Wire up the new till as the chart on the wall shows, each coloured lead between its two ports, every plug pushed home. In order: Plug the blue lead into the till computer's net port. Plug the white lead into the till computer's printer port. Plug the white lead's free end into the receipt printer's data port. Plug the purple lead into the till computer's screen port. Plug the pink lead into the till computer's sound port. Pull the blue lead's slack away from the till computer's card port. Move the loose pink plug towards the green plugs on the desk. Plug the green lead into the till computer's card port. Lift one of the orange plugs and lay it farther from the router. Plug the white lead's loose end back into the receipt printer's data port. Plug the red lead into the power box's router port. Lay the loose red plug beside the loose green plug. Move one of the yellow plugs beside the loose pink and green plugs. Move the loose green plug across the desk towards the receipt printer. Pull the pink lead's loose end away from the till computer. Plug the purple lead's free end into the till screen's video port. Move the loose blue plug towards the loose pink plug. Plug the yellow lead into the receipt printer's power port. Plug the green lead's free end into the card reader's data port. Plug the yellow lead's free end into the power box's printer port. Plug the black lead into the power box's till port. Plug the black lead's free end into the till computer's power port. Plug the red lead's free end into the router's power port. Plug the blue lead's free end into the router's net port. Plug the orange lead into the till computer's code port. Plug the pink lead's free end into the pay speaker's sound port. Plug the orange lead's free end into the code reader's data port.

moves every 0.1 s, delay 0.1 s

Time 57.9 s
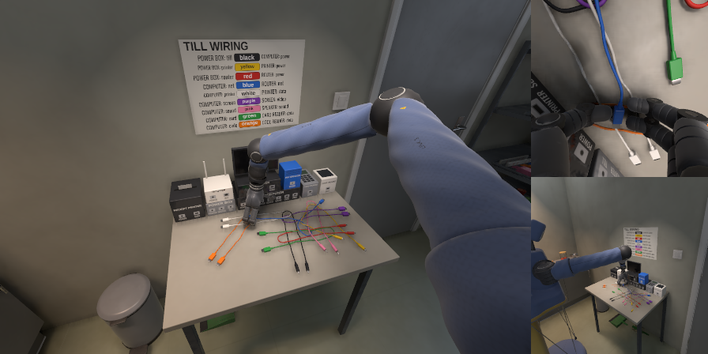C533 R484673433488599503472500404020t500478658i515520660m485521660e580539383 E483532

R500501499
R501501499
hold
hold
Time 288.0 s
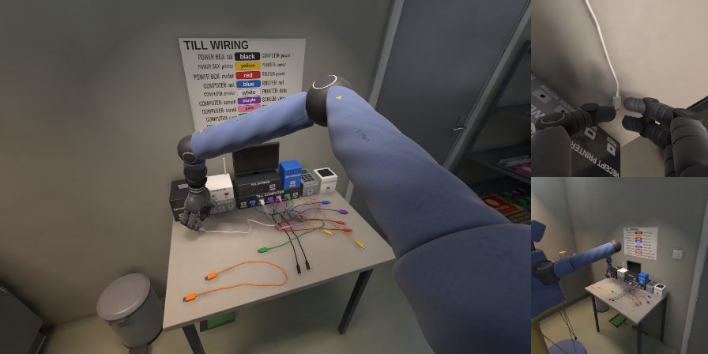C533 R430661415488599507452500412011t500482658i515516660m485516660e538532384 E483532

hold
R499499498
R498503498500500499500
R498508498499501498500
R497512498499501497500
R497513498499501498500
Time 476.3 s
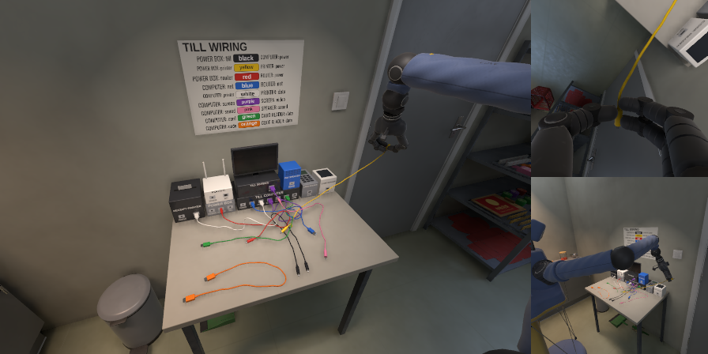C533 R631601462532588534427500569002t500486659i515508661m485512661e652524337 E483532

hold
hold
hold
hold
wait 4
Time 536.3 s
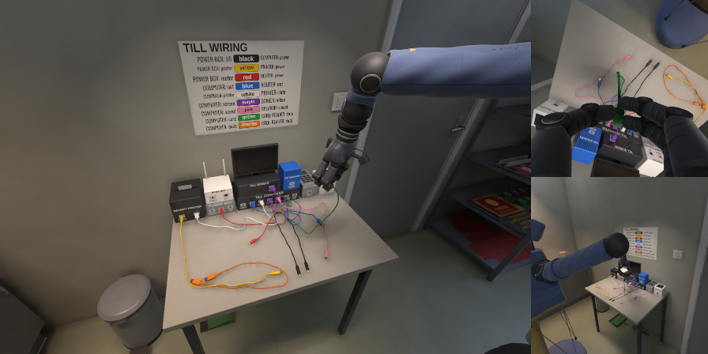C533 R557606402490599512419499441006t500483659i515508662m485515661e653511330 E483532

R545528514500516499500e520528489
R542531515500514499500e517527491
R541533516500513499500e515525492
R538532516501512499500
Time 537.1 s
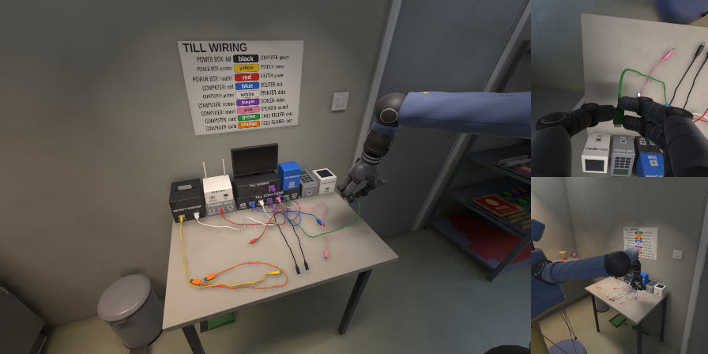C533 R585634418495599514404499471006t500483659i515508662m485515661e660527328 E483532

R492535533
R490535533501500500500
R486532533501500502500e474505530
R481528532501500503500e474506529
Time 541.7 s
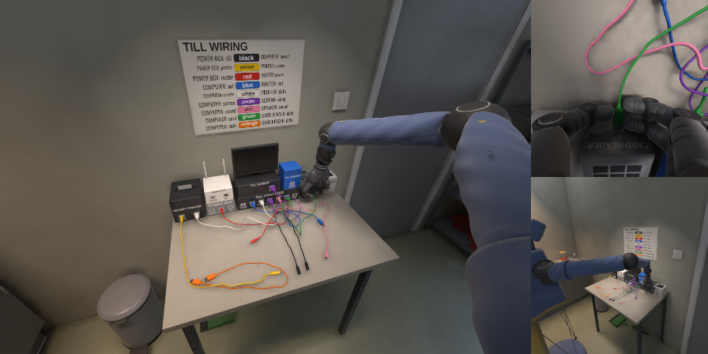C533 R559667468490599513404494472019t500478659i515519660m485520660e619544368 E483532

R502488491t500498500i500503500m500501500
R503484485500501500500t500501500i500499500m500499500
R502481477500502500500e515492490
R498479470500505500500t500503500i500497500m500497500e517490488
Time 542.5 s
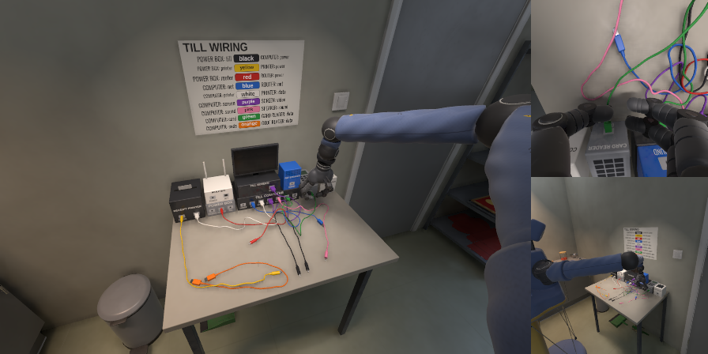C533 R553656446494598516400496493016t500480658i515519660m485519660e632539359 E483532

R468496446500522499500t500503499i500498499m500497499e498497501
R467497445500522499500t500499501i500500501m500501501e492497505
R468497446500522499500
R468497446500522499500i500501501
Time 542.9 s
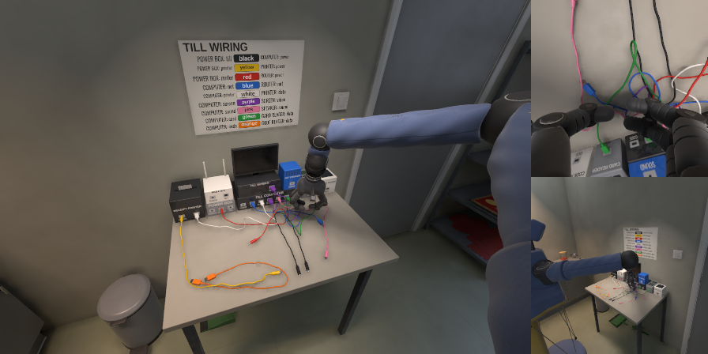C533 R540654424501598519403496524015t500480658i515518660m485518660e630537360 E483532

R467498446499522498500e475496516
R468498447499522498500e464480518
R467498447499522498500e460475518
R468497446499522498500e454470517
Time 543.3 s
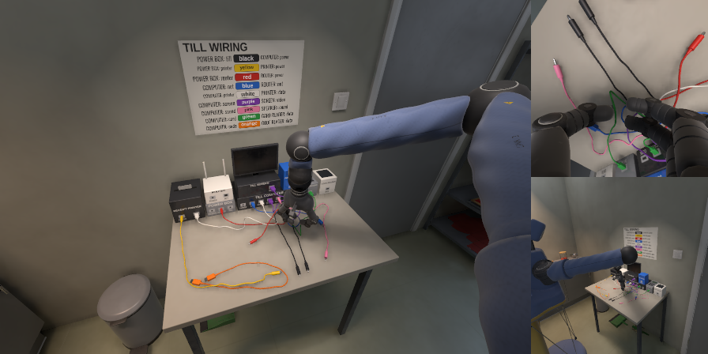C533 R527654401508598518416497554016t500480659i515519660m485519660e617530367 E483532

R469497446499522498500e452476517
R469496447499523498500e451482517
R469498448499522499500e446479514
R470498451499521499500e446479511
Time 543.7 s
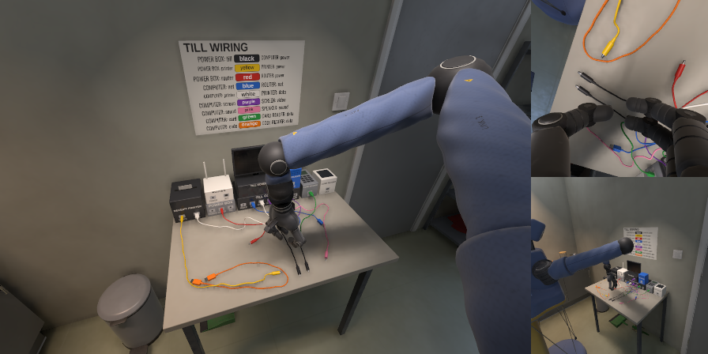C533 R514653380515598514438498578016t500480659i515519660m485519661e595519374 E483532

R474497458499518498500
R479498466498514499500e476516511
R487499479498508500500e501542512
R495500491e515551510
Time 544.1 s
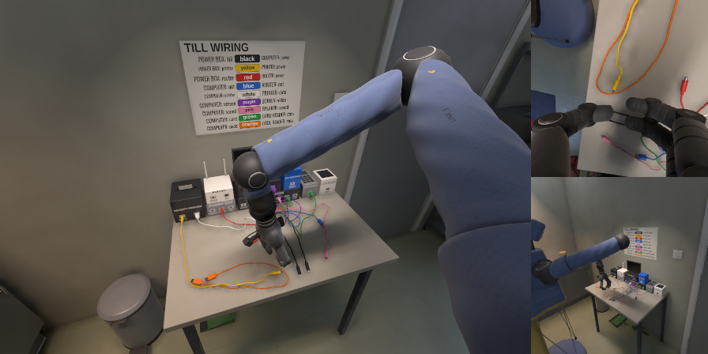C533 R506652366519598510455500589016t500480659i515519660m485519661e584523379 E483532

R499500498499501500500e511534505
R499499499e505514502
hold
hold
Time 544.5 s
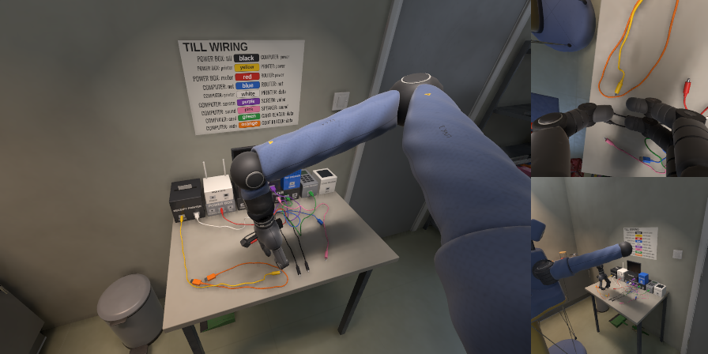C533 R505653365519598509456500590016t500480659i515519660m485519661e586531380 E483532

R499506499500501501500e505512500
R499514499499502502500t500499500i500501500e510524501
R498526498498503504500e517540502
R496534497498504505500m500501500e520551502
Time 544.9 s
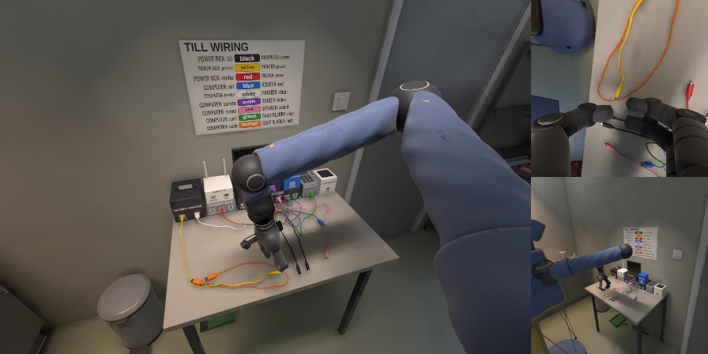C533 R505658365516598507458501591017t500479659i515519660m485519661e589539381 E483532

R496536497498504505500e518550500
R497531496499503504500e514545500
R498524497501502502500e510533499
R498517498501501501500e505521500
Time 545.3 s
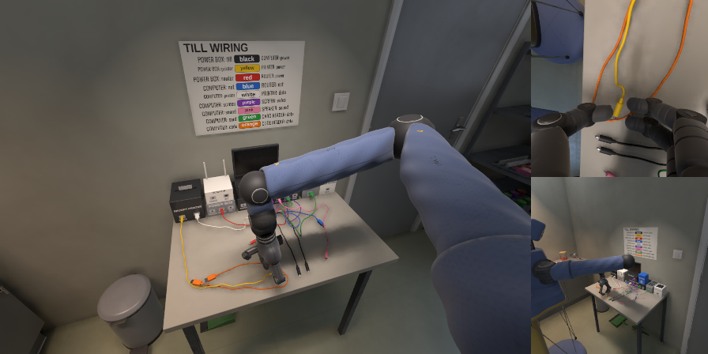C533 R504673364512599504463501593018t500479659i515519660m485520661e593558381 E483532

R498510498e502512500
R499505498e503509499
Re503506499
R500499499
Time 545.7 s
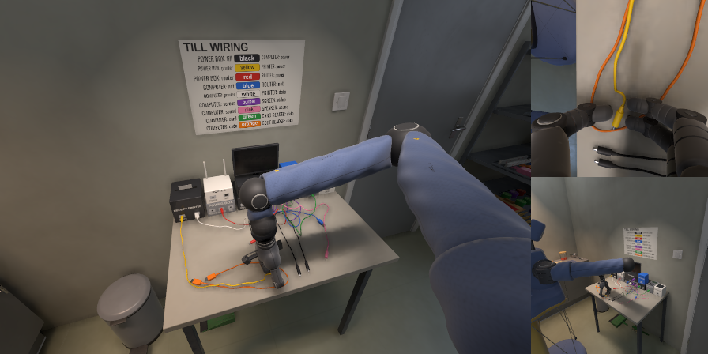C533 R504676364512599505463500593018t500479659i515519660m485520661e593561381 E483532

hold
Rt500505500i500495500m500494499
hold
Rt500505500i500495500
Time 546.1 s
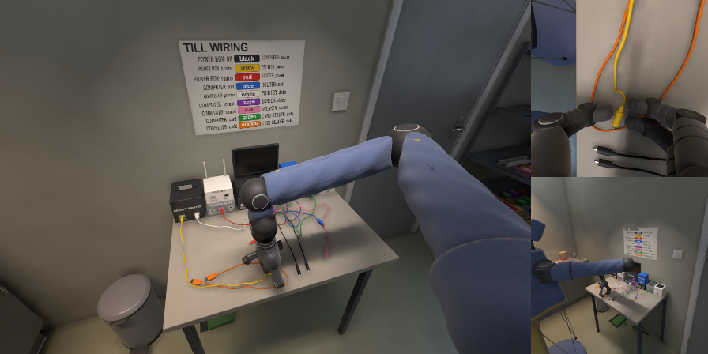C533 R504676364511599505463500593011t500482659i515516660m485516660e593561381 E483532

Rt500504500i500495500m500495500
Rt500503500i500495500m500496500
Rt500503500i500495500m500496500
Rt500499500i500495500m500501500
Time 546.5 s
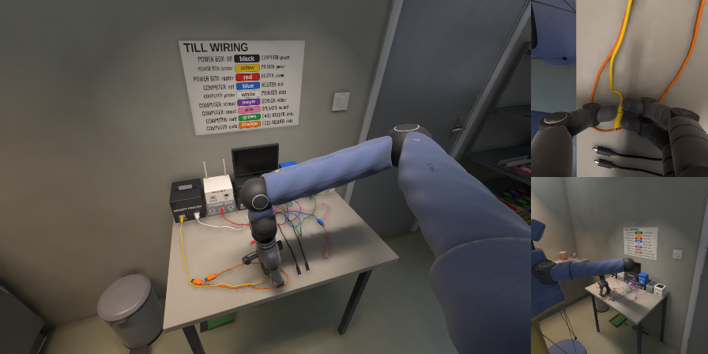C533 R504676364511599505463500593004t500485659i515512660m485512660e593561381 E483532

Ri500494500
Rm500500499
Ri500494499
Rt500502499i500499499
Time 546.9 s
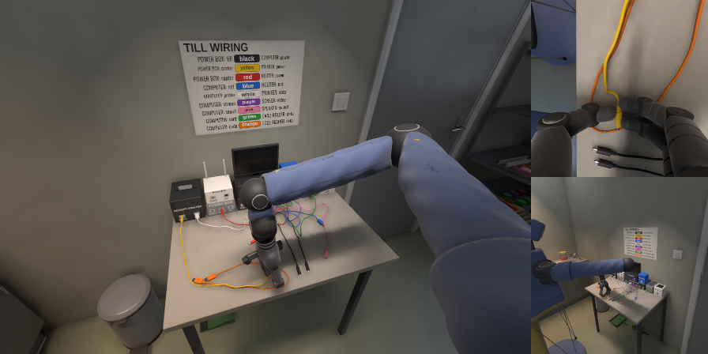C533 R504676364511599505463500593004t500484659i515507661m485513660e593561381 E483532

Rt500505498i500498498m500497499
hold
hold
Rt500504498i500497498
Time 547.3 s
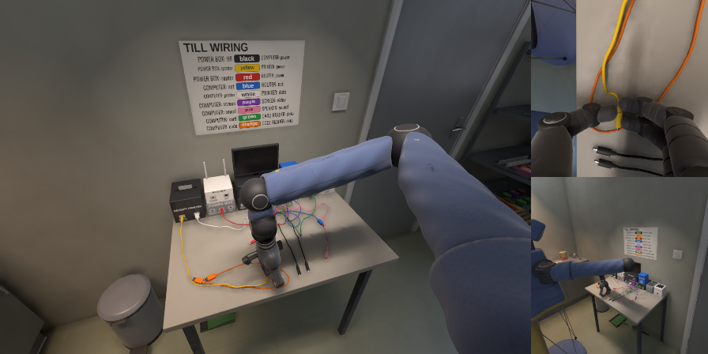C533 R504676364512599505463500593002t500485659i515507660m485513660e593561381 E483532

R499499499500501500500i500496498m500496498
Rt500505498
R500498500t500505497i500495497
Rt500506497m500495497
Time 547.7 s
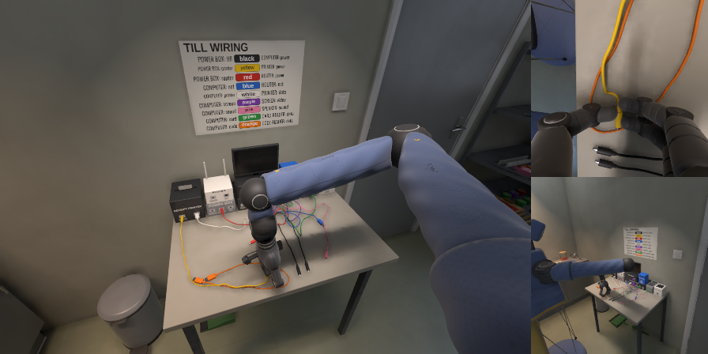C533 R504676364512599504464500593002t500486659i515507660m485513660e593561381 E483532

Rm500494497
Rt500507496i500494497
Rm500493497
R499497498
R498495498t500508495i500493496
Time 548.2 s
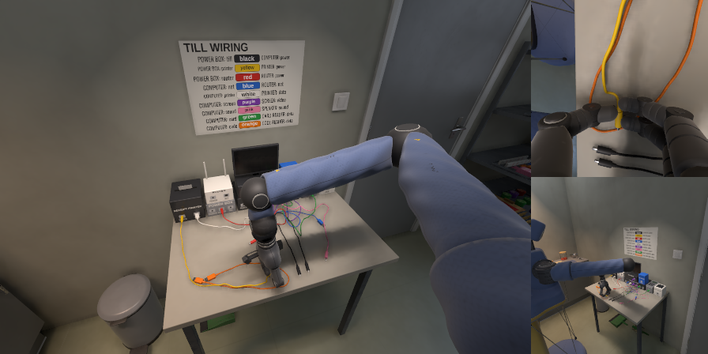C533 R504675364512599504464500593002t500486659i515507661m485513661e593561381 E483532

R497490498500499501500t500509495m500492496
R496485498500498501500e498469500
R491478496500496501500t500510494i500492495m500491495e487452501
R483472493500492500500i500491495e478445502
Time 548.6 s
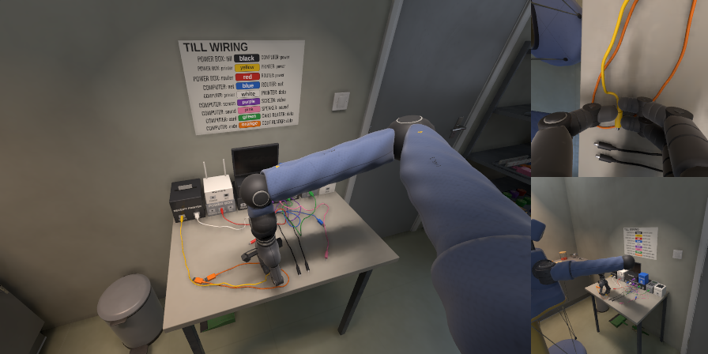C533 R501670363510599505461499592001t500486659i515507660m485513661e590549382 E483532

R476468489499487500500t500511494m500490495e472452501
R469464487499482499500t500511493e468461502
R464463486500480499500t500512493i500491495e464470502
R461462485500479499500t500513492i500490494m500489494e463473501
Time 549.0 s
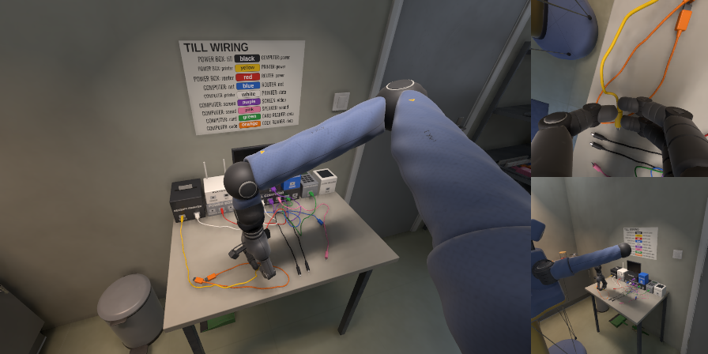C533 R490656359509599507440500580001t500486659i515506660m485513661e576531383 E483532

R460460487501479499500e462470498
R459459489501479499500t500512493e463469496
R459458491501479499500t500513492e465468493
R458456493502479499500t500514491i500488493m500487493
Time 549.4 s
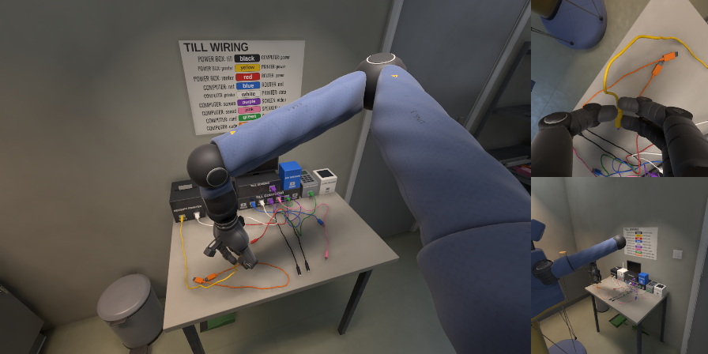C533 R473639355508599512418500557001t500486659i515506660m485513661e559517381 E483532

R459455495502480499500t500515491
R459454496502480499500
R461455500503481499500e474468486
R464454505504482499500e480467485
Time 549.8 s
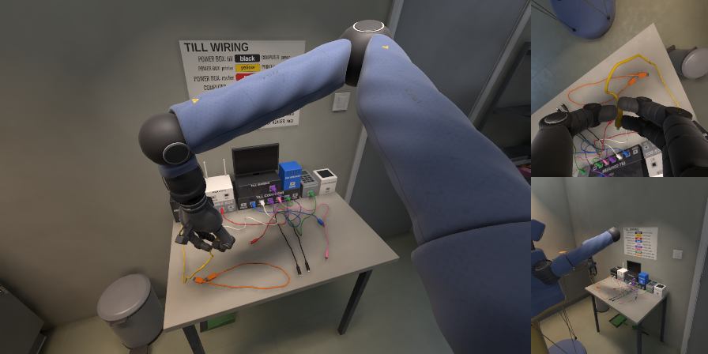C533 R456620354505598517405500531001t500486659i515506660m485513661e546503376 E483532

R469452512504484499500e489470485
R473451518504485499500e496472485
R476451523504486500500e500474485
R477450525505487500500e501474486
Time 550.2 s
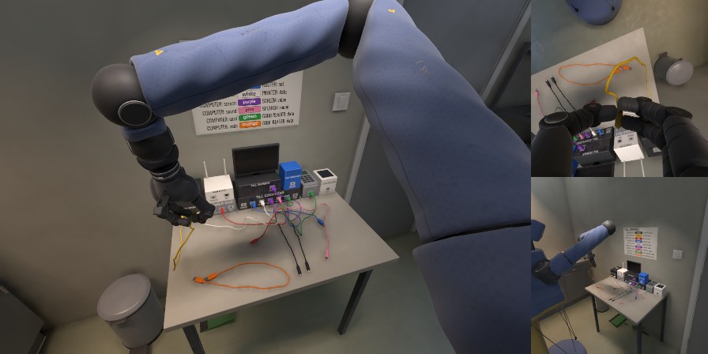C533 R444599362502597524400500509001t500486659i515506660m485513661e542490369 E483532

R480454525505487500500e502471483
R484462525504488500500e505463476
R494477525502489500500e512465476
R507495525500491501500e521491495
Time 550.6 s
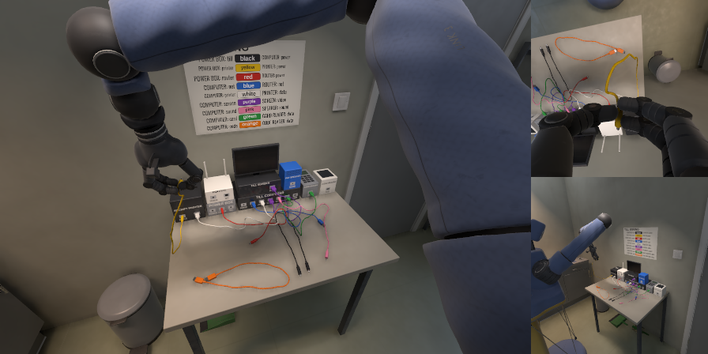C533 R438584374498596528400501491001t500486659i515506660m485513661e544475360 E483532

R520515526499493501500e530517514
R530532527497495500500t500514491e535529521
R532541525496495500500t500511493i500491495m500490495e533532520
R529541523496495500500e530532519
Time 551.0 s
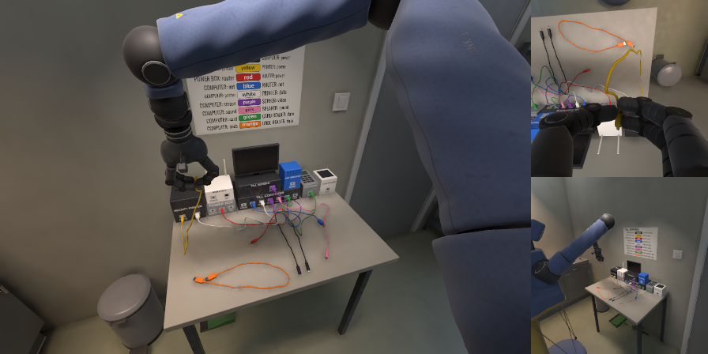C533 R449595385495597524402500482001t500486659i515506661m485513661e557484366 E483532

R525543521496496499500e524532518
R521545522497496499500t500513492i500490494m500488494e518533517
R515546522497496499500t500512492m500489494e513534516
R513546522497496499500t500514491i500489493m500488493e510535516
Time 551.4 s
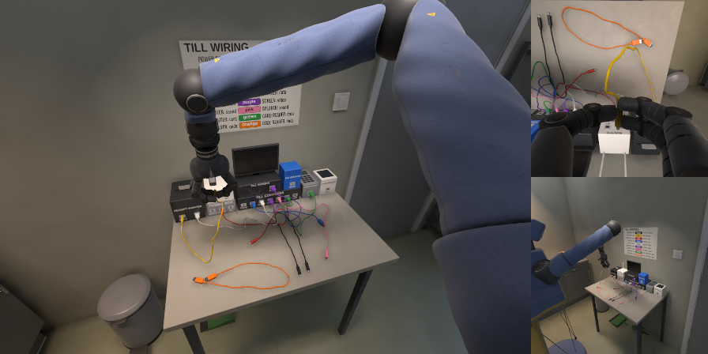C533 R458615395496598518403500476001t500486659i515506661m485512661e564497372 E483532

R508546521498496500500t500515490i500488492m500487492e504533515
R501544521499497500500t500516490i500487492m500486492e497529513
R494544520499499500500
R486543519499500500500
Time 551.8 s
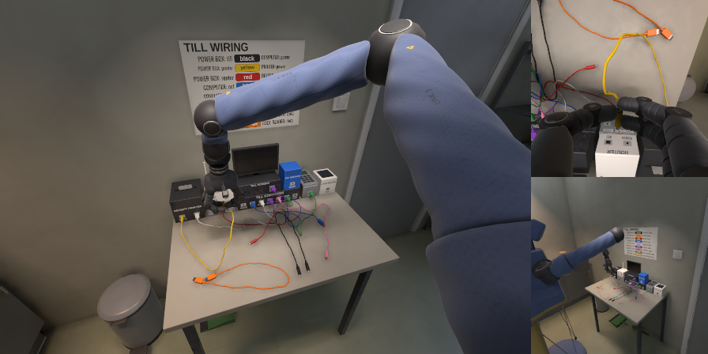C533 R459635404496599514404500472000t500486660i515506661m485512661e562510378 E483532

R481541519500500499500
R478539518501500497500e462525509
R476536516503501495500
R474534515504501492500
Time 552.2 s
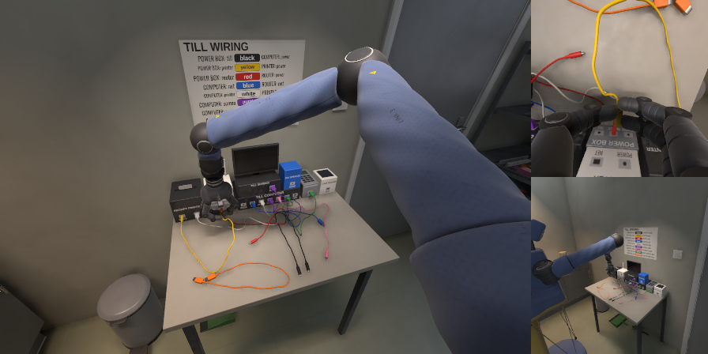C533 R452652412500599514404504473000t500486660i515506661m485512661e547520382 E483532

R475530516505501491500
R478527518504501492500
R483522518503501495500
R489516517e471514498
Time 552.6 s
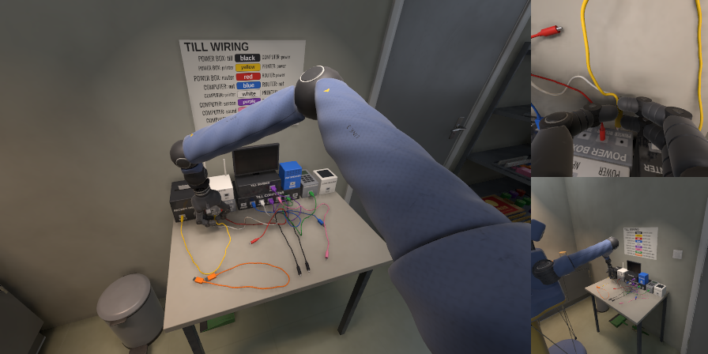C533 R444665421511598517405516474000t500486660i515506661m485512661e527529382 E483532

R494511513502500499500e483511499
R495505508
R497502504t500514491i500488493m500487493
Rt500512493i500490495m500489495
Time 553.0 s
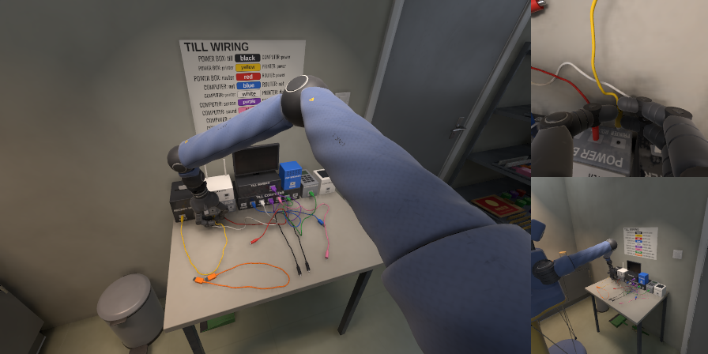C533 R442668425512597519405517474000t500486660i515506661m485512661e522532382 E483532

R499499499
Rm500489494
Ri500490494
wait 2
R499498501
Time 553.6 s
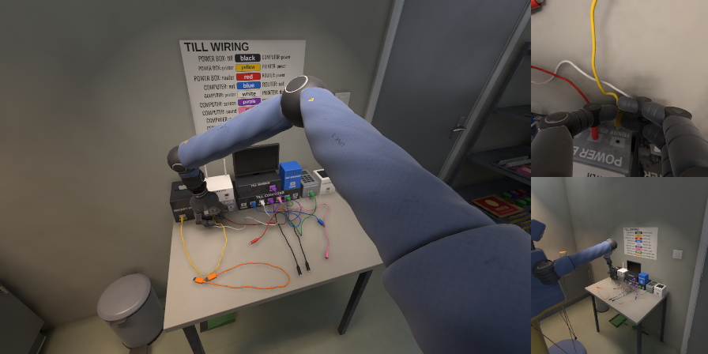C533 R442669425512597519405517474000t500486660i515506661m485512662e522532382 E483532

R498498503
R497498507500499500500
R496498509
R496498510
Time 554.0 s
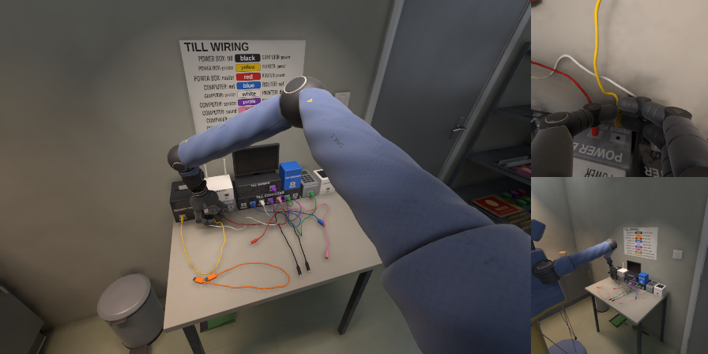C533 R441668428512597519405517474000t500486660i515506661m485512662e521533382 E483532

R496499509
R497499508501499500500
R497499506
R498498504
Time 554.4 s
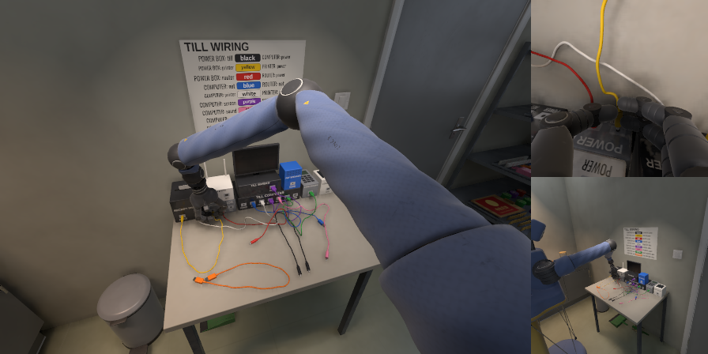C533 R440668432512597519405517473000t500486660i515506661m485512662e520534381 E483532

Rt500514491i500489493m500488493
Rt500515490i500488492m500487492
R499498501t500516489i500487491m500486491
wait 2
R498498504
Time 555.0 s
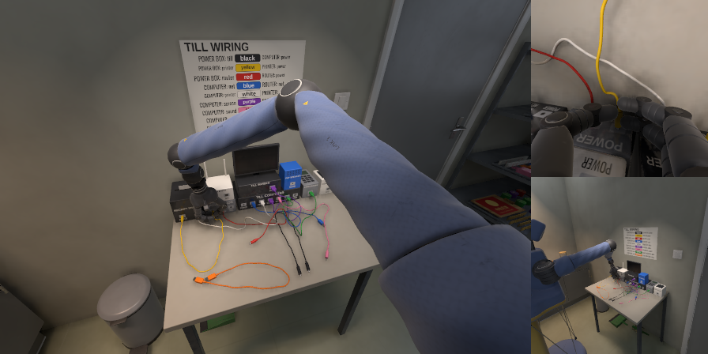C533 R440668433512597520405517473000t500486660i515506661m485512662e519534382 E483532

R497498506
R496497509
R496497510
R497498508
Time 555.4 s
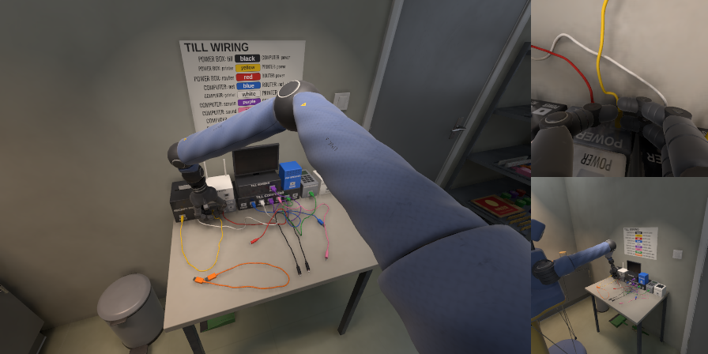C533 R439668434512597519405517473000t500486660i515506661m485512661e518535382 E483532

hold
hold
R499498502t500514490i500489493m500488493e497498499
R500498498t500506494i500499496m500495495
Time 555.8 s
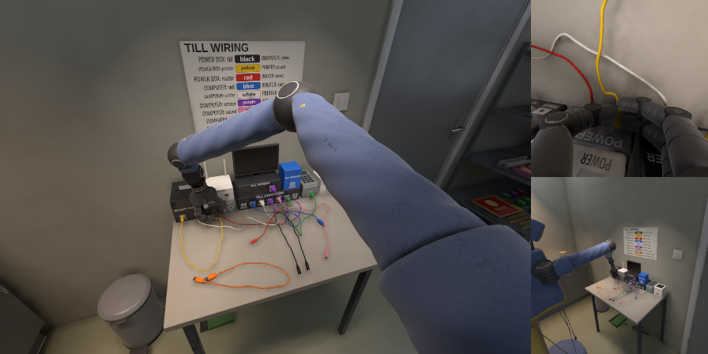C533 R439668435512597520405517473000t500486660i515506661m485512661e518534382 E483532

R500498497500500500500t500497498i500509499m500504498
R500497497t500493499i500513500m500507499
R501495495t500493501i500512501m500508500
R502492493t500495501i500507501m500505501
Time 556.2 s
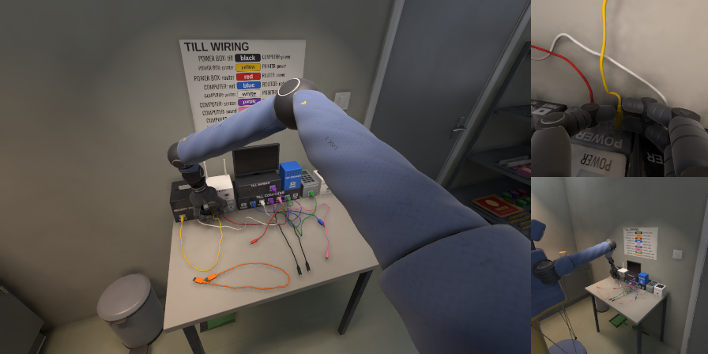C533 R439668433512597519405517473014t500481658i515517660m485518660e519533381 E483532

R503488489i500502500
R505484484500499500500
R510480479500495500500
R517478475500488500500t500501500
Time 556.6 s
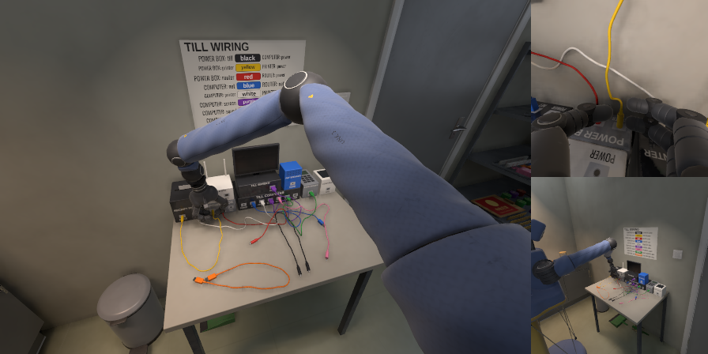C533 R442662427511597520406517470018t500479659i515519660m485519660e524528381 E483532

R528480472499477501500e545474501
R537483470499467502500i500499500m500499500e559473500
R544488470498459502500e571476498
R546493471497455503500e575483496
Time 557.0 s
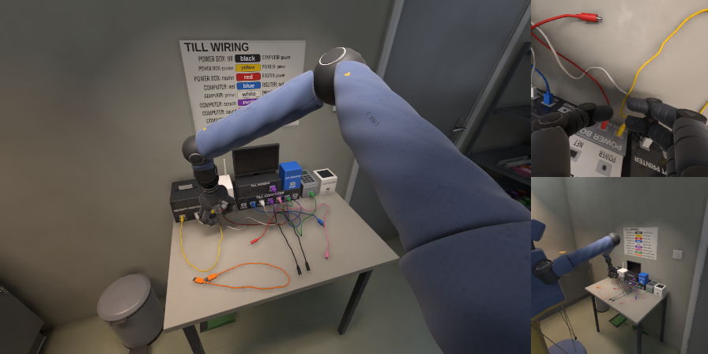C533 R456655415500597523428515433017t500480659i515519660m485519660e547516381 E483532

R546496472497454502500
R545497473497455502500
R543498473497456502500e567497489
R544497474496455502500e562496486
